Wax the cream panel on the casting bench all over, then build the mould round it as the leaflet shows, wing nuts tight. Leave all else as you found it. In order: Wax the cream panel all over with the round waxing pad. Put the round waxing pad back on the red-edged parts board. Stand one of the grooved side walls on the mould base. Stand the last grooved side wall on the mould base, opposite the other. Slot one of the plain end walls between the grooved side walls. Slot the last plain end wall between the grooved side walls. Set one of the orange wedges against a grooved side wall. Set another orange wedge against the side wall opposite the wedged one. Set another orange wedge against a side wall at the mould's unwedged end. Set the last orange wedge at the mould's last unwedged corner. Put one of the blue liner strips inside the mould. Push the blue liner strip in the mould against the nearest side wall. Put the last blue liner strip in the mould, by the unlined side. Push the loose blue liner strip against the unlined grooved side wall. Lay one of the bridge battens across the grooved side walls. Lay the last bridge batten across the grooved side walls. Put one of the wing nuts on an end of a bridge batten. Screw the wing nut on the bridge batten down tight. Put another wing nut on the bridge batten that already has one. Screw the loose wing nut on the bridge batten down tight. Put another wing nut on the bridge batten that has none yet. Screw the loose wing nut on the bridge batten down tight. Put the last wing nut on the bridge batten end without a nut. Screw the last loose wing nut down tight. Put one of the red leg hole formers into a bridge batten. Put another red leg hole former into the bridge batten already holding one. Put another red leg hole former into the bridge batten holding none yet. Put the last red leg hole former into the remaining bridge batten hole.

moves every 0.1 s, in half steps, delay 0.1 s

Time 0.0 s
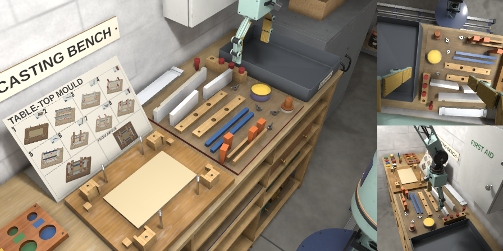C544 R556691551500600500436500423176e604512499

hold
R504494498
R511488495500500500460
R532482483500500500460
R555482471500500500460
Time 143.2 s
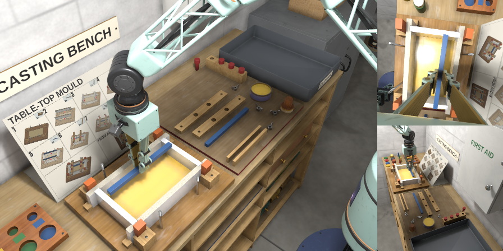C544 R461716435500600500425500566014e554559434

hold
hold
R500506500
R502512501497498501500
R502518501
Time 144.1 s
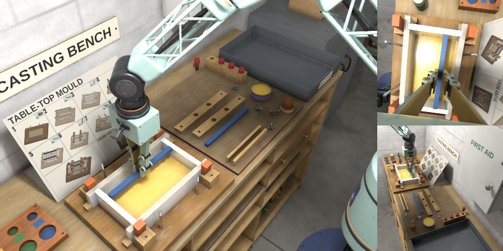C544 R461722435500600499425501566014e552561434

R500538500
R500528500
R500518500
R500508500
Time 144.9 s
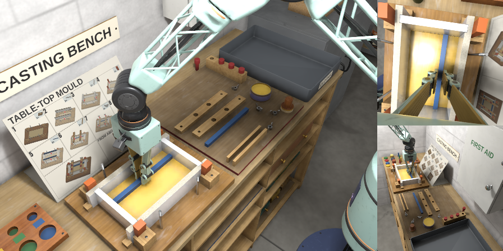C544 R462730435500600499425500566014e548565434

R500504500500500500507
hold
hold
R500498500
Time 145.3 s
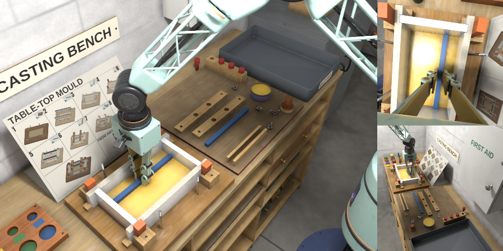C544 R462731435500600499425500566022e548565434

R500488500
R501478498
R506472494502500501500
R513474487505500503490
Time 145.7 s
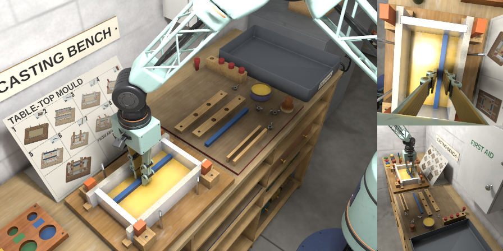C544 R462729435500600499425501566022e549564434

R528486475509500508500
R538498467512500510500
R533512471511500512500
R521524482510500511500
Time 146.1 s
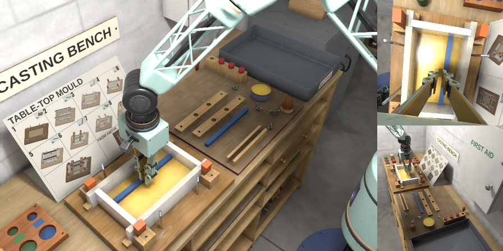C544 R466726431495600504425493566012e555558429

R499526502507500507500
R484516514505500503500
R472508525
R470502528
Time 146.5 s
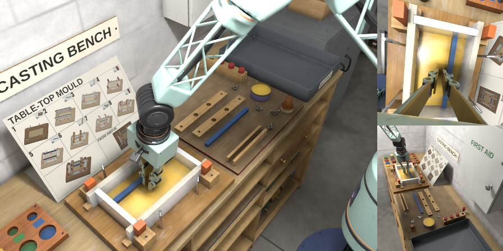C544 R467730430489599510426485565012e555558426

R471500527
R474502522
R482500517
R484498514
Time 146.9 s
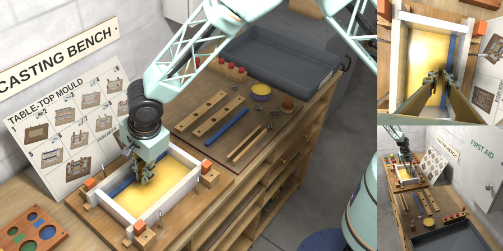C544 R462730435489599510425486565012e552561429

hold
R496502502
hold
hold
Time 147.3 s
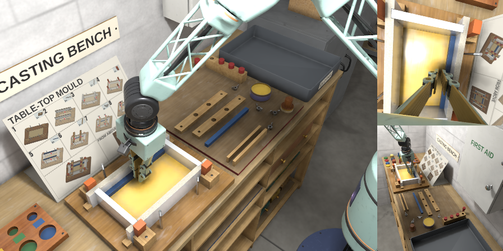C544 R460730437489599510426485565012e551562430

R507498493
R516494486
R519476481498500499500
R517458485496500495500
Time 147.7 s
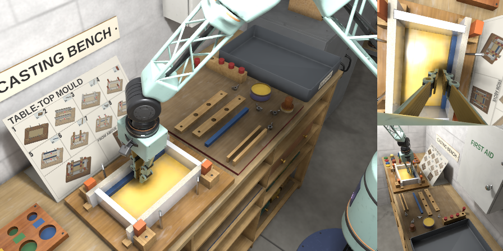C544 R461730436489599510426485565012e552561429

R510442492
R504438500
R511444509
R522458521498500499517
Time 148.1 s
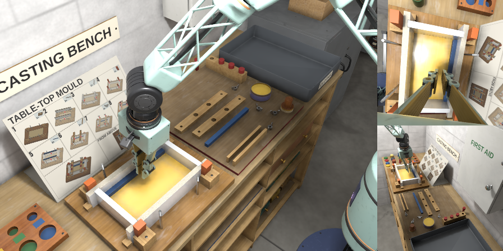C544 R463719434490599508425487565012e558555429

R542474541
R559482559498500496500
R572490573496500495500
R578496579497500493500
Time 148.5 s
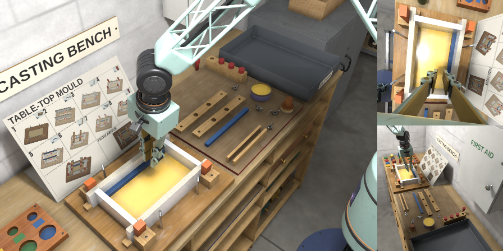C544 R471713441491599507425488565026e566549434

R582500579499500494500
R582502579499500494500
R580506580499500494500
R580508580497500493500
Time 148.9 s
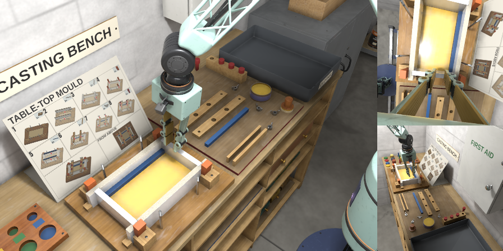C544 R488712457492600505425491565029e575542443

R581512578
R582512579500500493500
R579514577500500493500
R578516579500500493500
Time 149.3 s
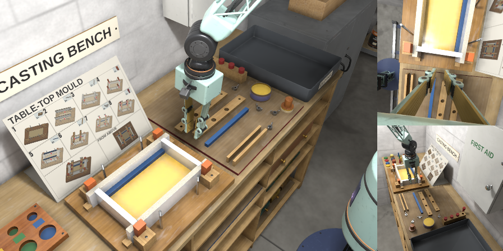C544 R504714473494600502424494565029e582539453

R581520578500500493500
R579524577499500494500
R576528577499500494500
R575532572
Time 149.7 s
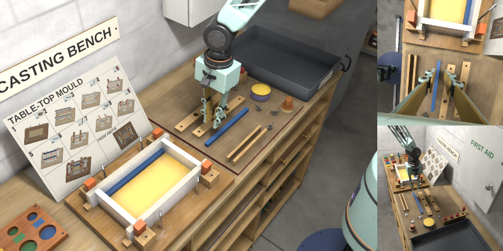C544 R520718489497600500424498565029e587538464

R559538559502500494500
R546544544
R524542525
R509536508
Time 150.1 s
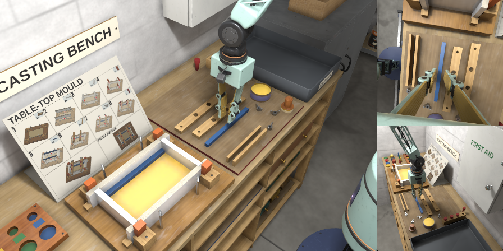C544 R533726502499600499424500565029e588540474

R500524500
R498514499
R500506500
hold
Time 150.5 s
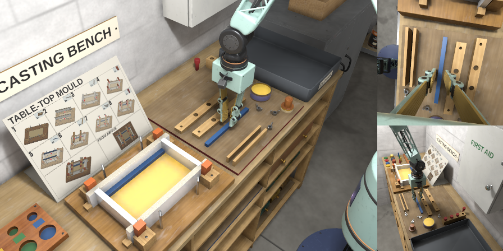C544 R534731503500600500424500565029e584543476

hold
hold
R500508500
R500516500
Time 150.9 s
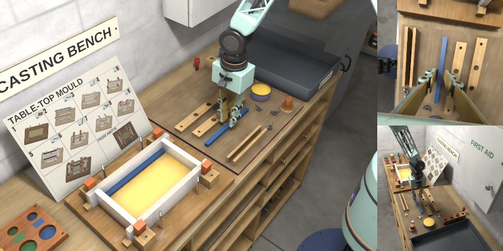C544 R534732503500600500424500565029e584543476

R499524502
R497528501
R497524501
R500518500
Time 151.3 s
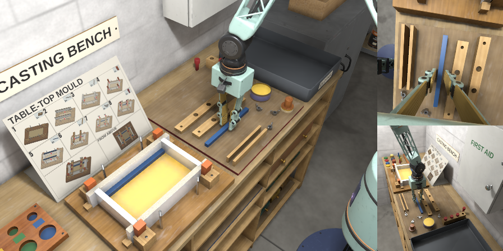C544 R534737503500600500424500565029e581546478

hold
R500502500
hold
R500500500500500500480
hold
